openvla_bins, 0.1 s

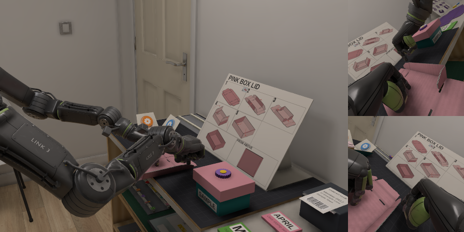R 47 150 1154, 13 78 62, 64 -54 54, 0, tips 21 44 80, 17 48 125, 6 44 75, -10 40 66, -22 39 60. L -61 160 1208, 34 93 16, -92 30 24, 0, tips 21 -44 80, 17 -48 124, 6 -43 75, -10 -40 66, -23 -39 59. Base. Camera 1362, 0 -95 -32

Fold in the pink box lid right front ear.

126 127 134 128 128 128 0 128 128 128 128 128 128 128 128 128 128 128 128 128 128 128 128 128 128 128 128 128 0 128 128 128 129 132 127 128 128 128 128 128 128 128 128 128 128 128 128
